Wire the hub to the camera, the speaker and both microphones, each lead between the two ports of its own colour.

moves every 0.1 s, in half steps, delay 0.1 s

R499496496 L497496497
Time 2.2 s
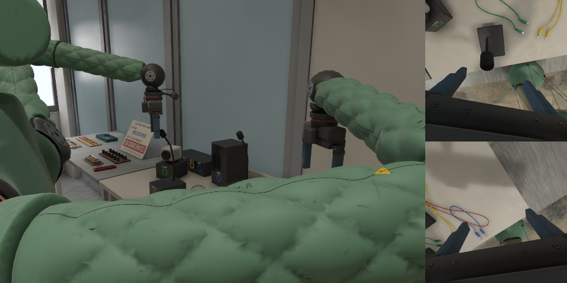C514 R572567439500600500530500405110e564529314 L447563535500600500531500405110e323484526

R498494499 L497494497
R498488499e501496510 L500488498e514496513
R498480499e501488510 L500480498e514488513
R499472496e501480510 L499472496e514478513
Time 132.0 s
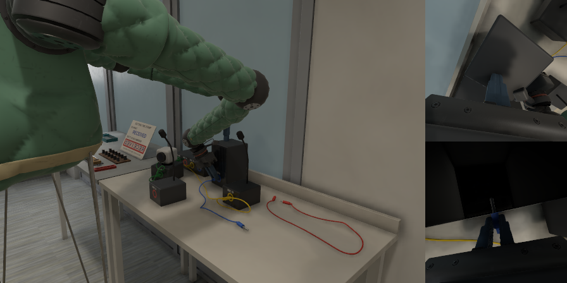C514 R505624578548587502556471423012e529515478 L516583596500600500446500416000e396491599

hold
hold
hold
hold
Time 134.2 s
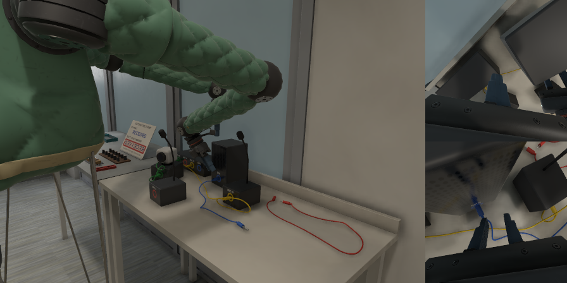C514 R501609566548587495531477408030e538508472 L504584615500600499483500401000e383490602

R535462394512560499500 L462582569502450501500
R546470389511560495500 L469576566502454500500
R549490382509560496500 L478560553502464500500
R541510384507556496500 L488536536502478500500
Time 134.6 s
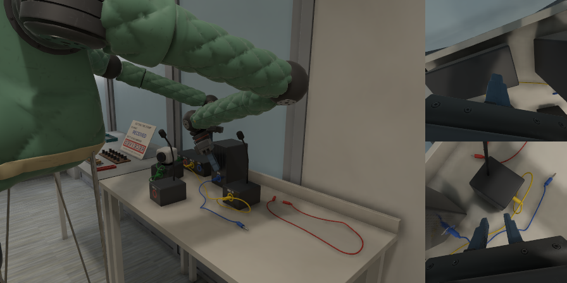C514 R508601544544588482488486402030e552509456 L496602632500600500521500402000e381499601

R537528379507554494500 L494516518500488500500
R532536383506550492500e530550414 L499502502
R536536382506548492500 Le525508494
R539532387505546495500
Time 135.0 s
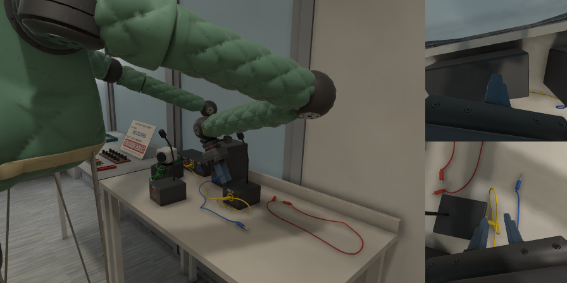C514 R516606519538588471450493414030e562516435 L494607637499600500532500405000e382502600

R543536392504548493500
R539546401502546493500
R529540429502534493500
R517530452501522496500
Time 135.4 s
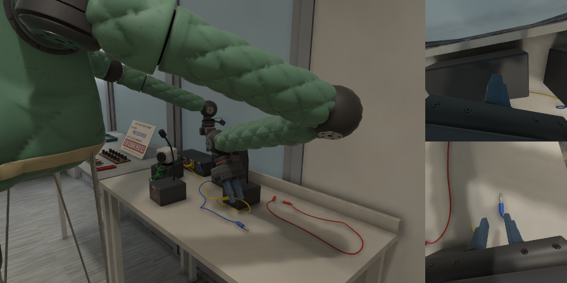C514 R525615496530587462423499436030e568523414 L494607637499600500532500405000e382501600

R508516475500512498500
hold
hold
hold
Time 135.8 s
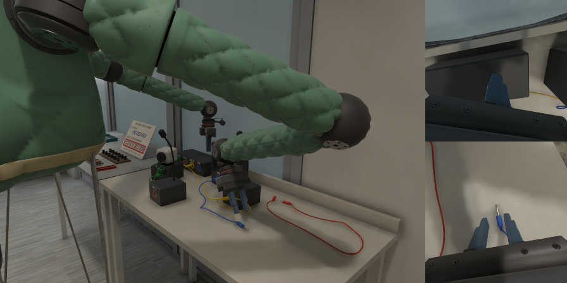C514 R528619490528587459417501445030e569526409 L494607637499600500532500405000e382502600

hold
hold
L501496496
L503496495
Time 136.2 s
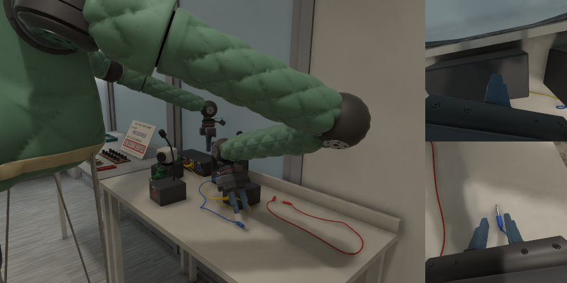C514 R528619490528587459417501445030e569525408 L494607637499600500532500405000e383502600

hold
hold
R498516499500502500500
R495536497
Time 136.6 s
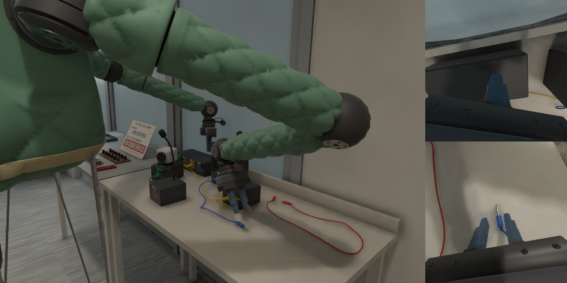C514 R528620490528587459417501445030e569525409 L495607637499600500532500405000e383502600

R495544497
R496542499
R498534499
R499524496500500500500
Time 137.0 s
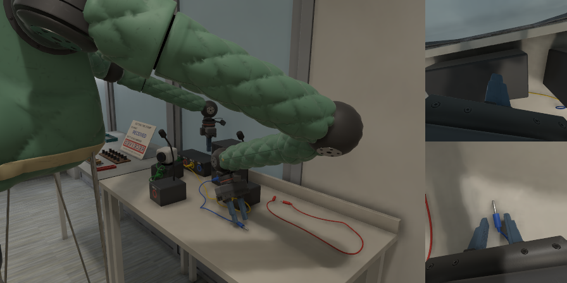C514 R527629490528587459416501445030e566530410 L495607637499600500532500405000e383502600

R501514496 L499494496
hold
R500500498
R500498498500500500469
hold
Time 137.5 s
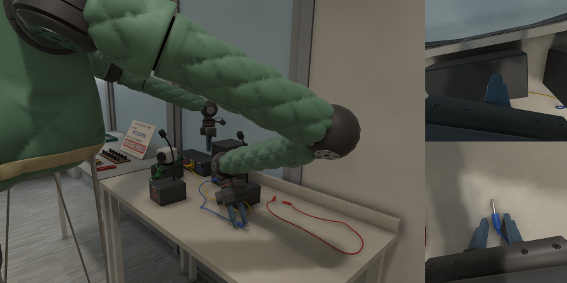C514 R527632490528587458416500446030e565532410 L495607637499600500532500405000e383501600

hold
hold
hold
hold
R496470501
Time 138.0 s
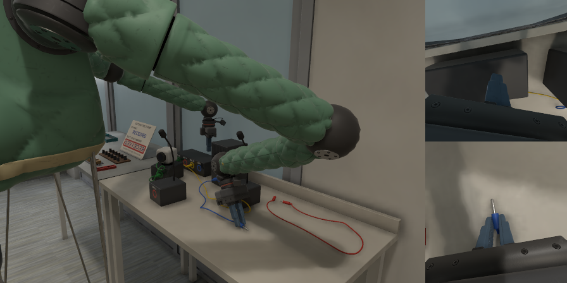C514 R527632490528587458416500446012e565532411 L495607637499600500532500405000e383502600

R492442510502498500500
R482424534501492498500
R469420557503486497500
R458424579503480495500
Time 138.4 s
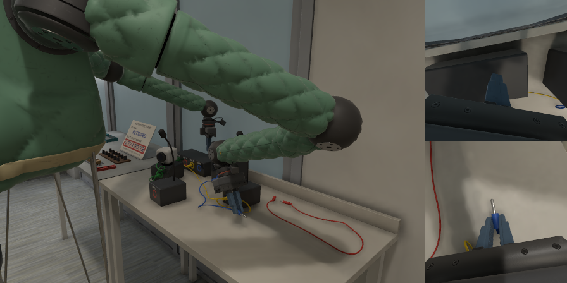C514 R524620496530587461419502442012e566528413 L495607637499600500532500405000e383502600

R457432589505476495500
R454438596506474492500
R457444598506472492500
R458446602509468494500
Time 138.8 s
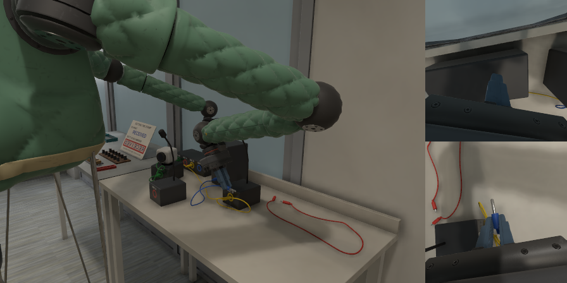C514 R515606516540586470431508428012e563521431 L495607637499600500532500405000e383502600

R457450600511464493500
R457452606513458493500
R455456608513454493500
R452460611515452494500
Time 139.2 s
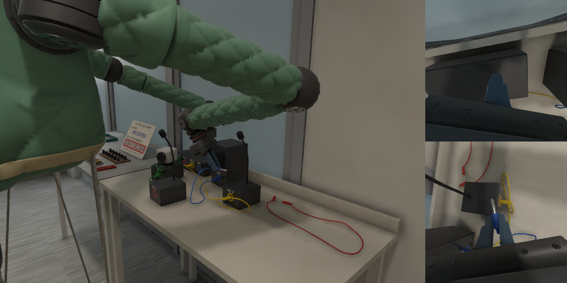C514 R505596539551586490454517413012e555512450 L495607637499600500532500405000e383501600

R450466612517448496500
R447476615520444497500
R443486616520442499500
R442500612518444499500
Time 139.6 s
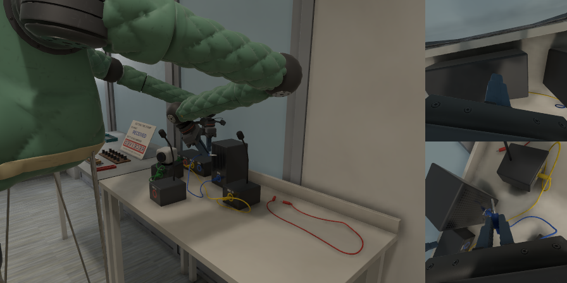C514 R494590565552583521492529405012e548504464 L495607637499600500532500405000e383501600

R442512612519442501500
R445524609520442505500
R450534605520442507500
R459540599519444510500
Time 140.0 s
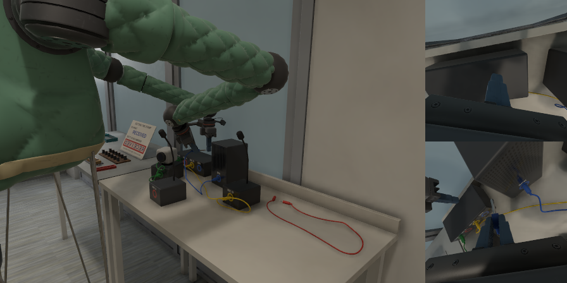C514 R481594589535579551531541414012e540503472 L495607637499600500532500405000e383501600

R468540586515448509500
R479534563512460507500
R487524538508474506500
R496510517505486505500
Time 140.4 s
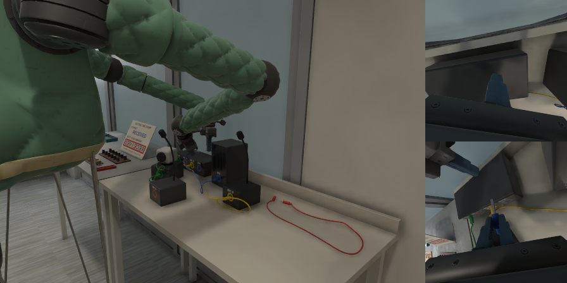C514 R475602607511574566554551433012e535508475 L495607637499600500532500405000e383501600

R500500502
hold
hold
hold
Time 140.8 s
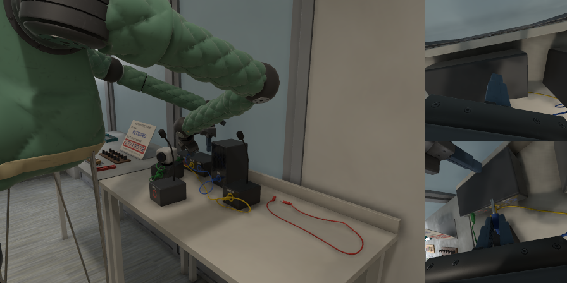C514 R475603608507573567556553436012e535509475 L495607637499600500532500405000e383501600

hold
R499498496
R499500496
hold
hold
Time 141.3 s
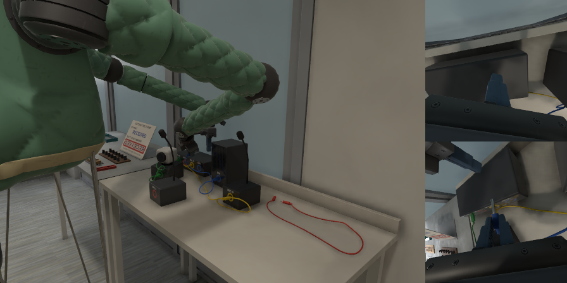C514 R475604608508574567556553436012e535510475 L495607637499600500532500405000e383501600

R499496496
hold
R499508496 L500504498
R497528495 L501516498501500498500
R497546495 L501524498
R497552495498500500500 L502522500
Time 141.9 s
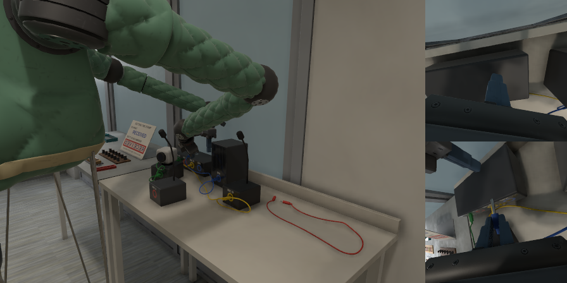C514 R474607608508574567556553436012e534512475 L495609637500600500532500405000e383503600

R499552496 L501518498500502500500
R499548496 L499510496
R501542498 L499506496
R500532498 L500502498
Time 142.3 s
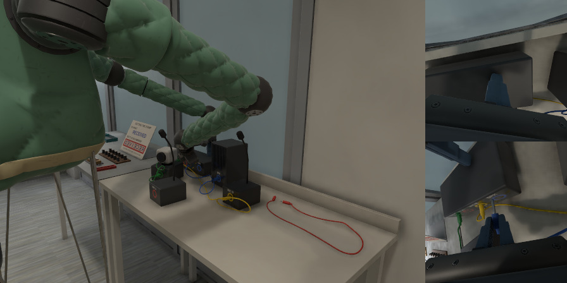C514 R474618608507574567556552436012e530520475 L495614637500600500531500405000e384505599

R501518498 L500502498
L500506498
L499512496
L497522497e529520491
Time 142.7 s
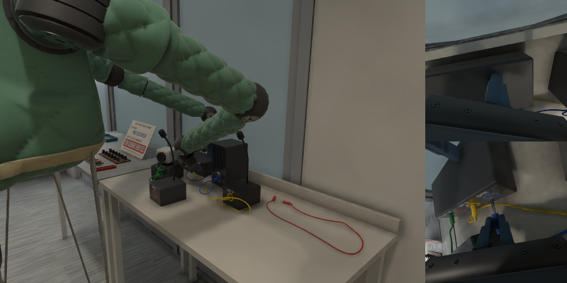C514 R474623608507574567556552436012e528523475 L495615637500600500531500405000e385506599

R500500498 L497526497
L497528497
hold
hold
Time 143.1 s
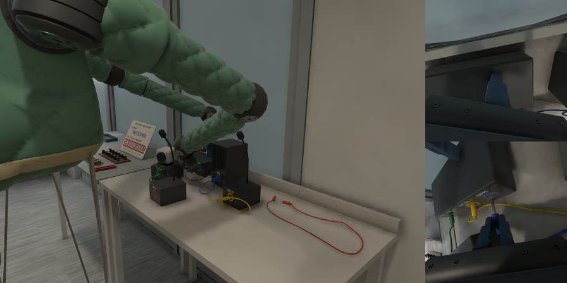C514 R474624608507574567556552436012e527524475 L495615637500600500531500405000e386506598

hold
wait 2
R502494500
hold
hold
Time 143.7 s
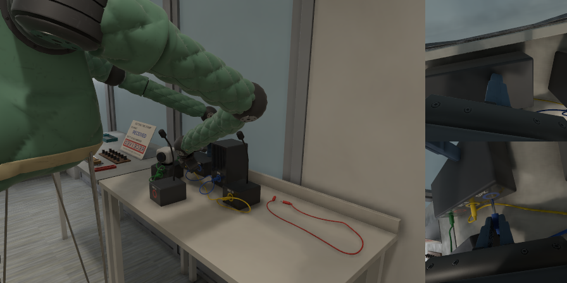C514 R474624608507574567556552436012e527523475 L495615637500600500531500405000e386506598

hold
R500498498500502500500
R502500500
R504500501
R507498502
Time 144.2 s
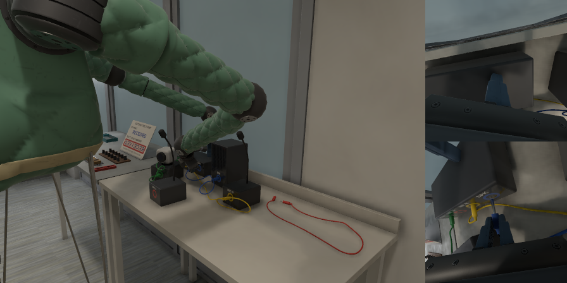C514 R475624609508574566555552435012e527524475 L495615637500600500531500405000e386506598

R507496504
R510496506
R510498506
R507498504
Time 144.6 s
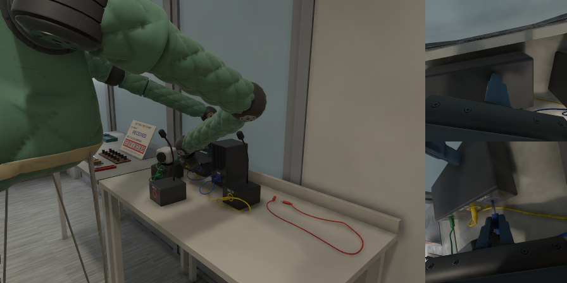C514 R476624610508574567556552435012e527523476 L495615637500600500531500405000e386506598

R507498504
R509498504
R510498506
R512498505
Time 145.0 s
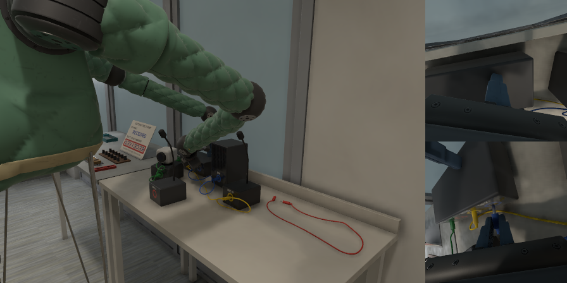C514 R478624611508574567556552435012e526523476 L495615637500600500531500405000e387506598

R510498506 L497528495
R510498506
R512498507
R515498509
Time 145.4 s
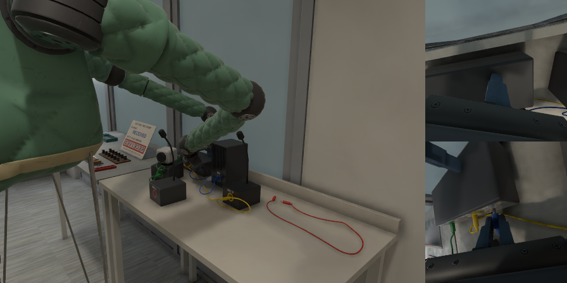C514 R479624612507574566556552435012e526523477 L495615637500600500531500405000e387506598

R515498511
R515498509
R515498509
R515498509
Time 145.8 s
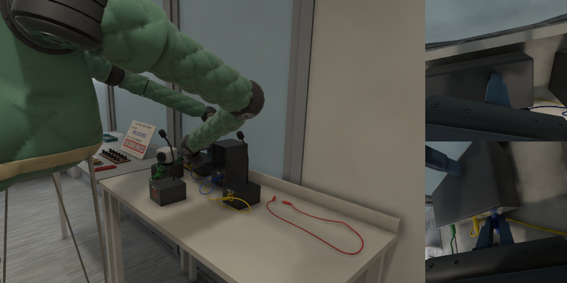C514 R481624614507575566556552435012e526522477 L495615637500600500531500405000e387506598

R515498509
hold
hold
R507498502
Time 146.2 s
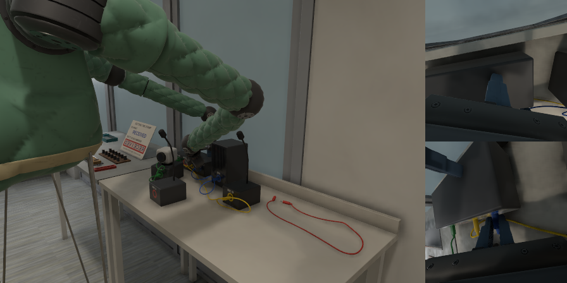C514 R481624614506575566556552435012e525522478 L495615637500600500531500405000e387506598

R499498496
R499498494
hold
hold
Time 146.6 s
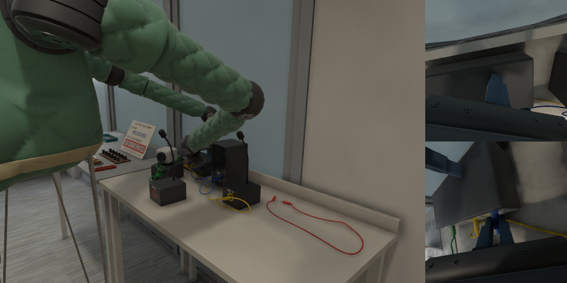C514 R481624614508574567556552436012e526523477 L495615637500600500531500405000e386506598

R499498496
R501498498500502500519
hold
hold
hold
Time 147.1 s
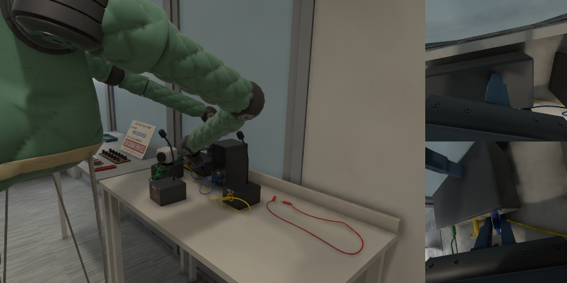C514 R481624614508574567555552435027e526523477 L495615637500600500531500405000e386506598

R499494496
R502478491
R506458482e518470499
R499438465
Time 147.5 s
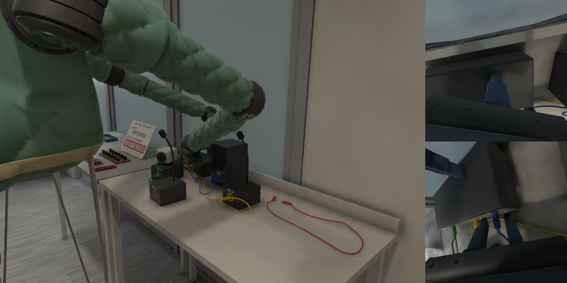C514 R481622614508574567555552435031e527522476 L495615637500600500531500405000e386506598

R490428451 L499524494
R486422436498498500500 L499502494
R491416422 L496478491
R504412418496496501500 L483454467494496500500
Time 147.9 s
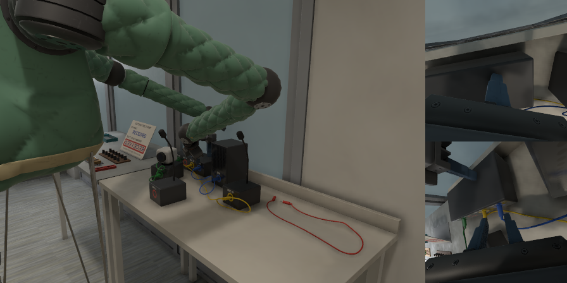C514 R480606602508574566556552435031e542509469 L495614637500600500531500405000e385505599

R518406417494494501500e560422458 L468440440486492502500e471482507
R537406425494492500500e556410459 L452452409478488503500e462488505
R553416433492490500500 L443470389474488504500e462502504
R573426444488488501500 L439480383472488505500e455508501
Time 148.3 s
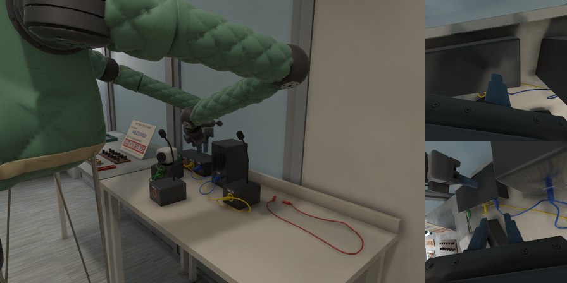C514 R484589588505576564558550436031e553495460 L489606626499600491536492407000e375500601

R587438453484486502500 L442484385472488505500e456514499
R600454456480484501500 L440486385474488504500e448512497
R607468456475480500500e517410469 L438486384476490502500e450510496
R607486456471476499500e511442477 L438482386478492502500e447508495
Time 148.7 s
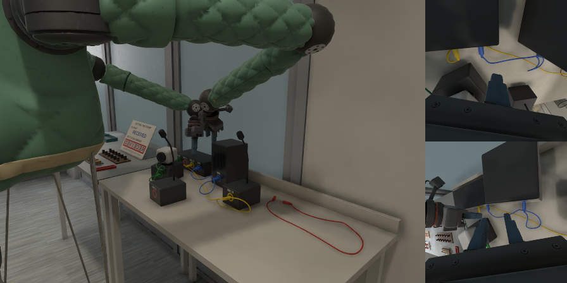C514 R502575577499583556564543437031e562472449 L476602601498596472545476414000e361500601

R607502456469474500497e510482481 L439482388480494501500e451508494
R611516457465472499500e509518487 L440490385480494501500e453510493
R607526458460472498500 L442498385479494499500e461516491
R606536455460472496500 L447514388477492500500e462524489
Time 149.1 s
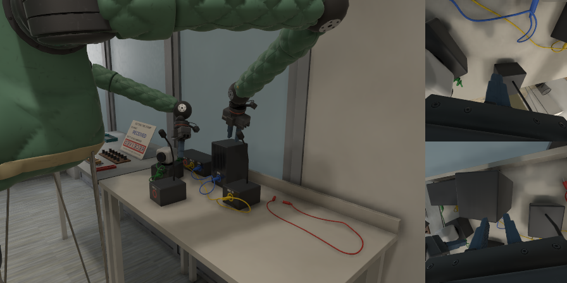C514 R526575568491594534576528442028e566464442 L464599577499591458549464421000e347500600

R602544454462474495500 L455526394475492498500e474532488
R592564450466478494500 L466530414477494498500e489532490
R578578449471482493500 L478524439483496498500
R564590451480486493500 L490512468489498499500
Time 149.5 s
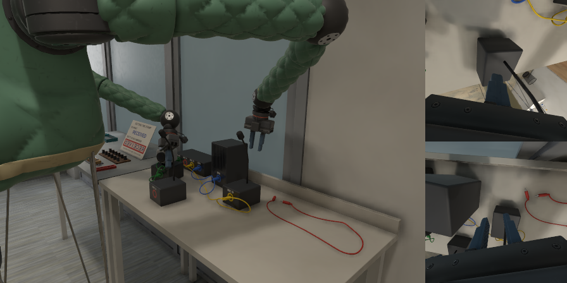C514 R548586559490599505587511452028e566472443 L454604556503583444552451430000e338504597

R554596453486490495500
R546600455489494497500 L499498496500500500500
R539596457491496496500
R525574469e481560521
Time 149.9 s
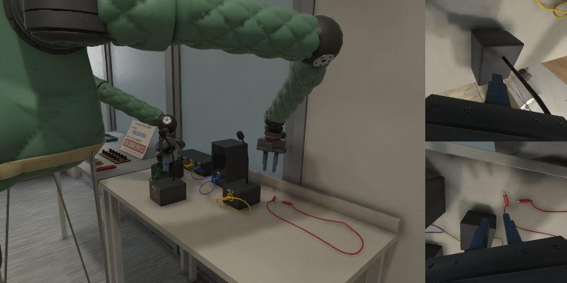C514 R561607550493599492591503458028e564485445 L453606552504580440553448433000e337506597

R517550477497498497500e482546519
R509524487e485534514
Re487530516
R500498498
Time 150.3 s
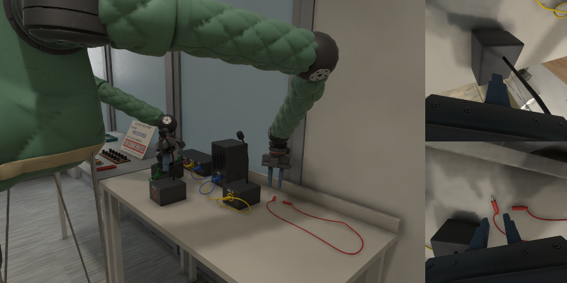C514 R565619545495599489591500460028e563492445 L453606552504580440553448433000e337506597

hold
hold
hold
L501498498
hold
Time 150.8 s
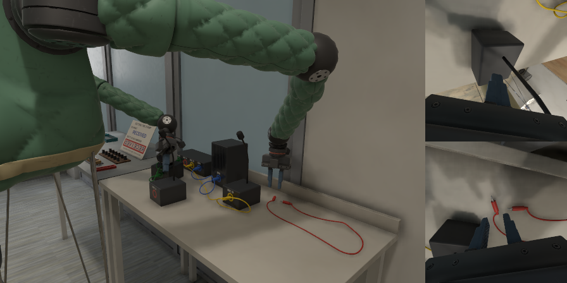C514 R565619545495599489591500460028e563492445 L453606552504580440553448433000e337506597

L500498498
hold
L500498498
hold
R499506496500498500496
R501524496500494500500
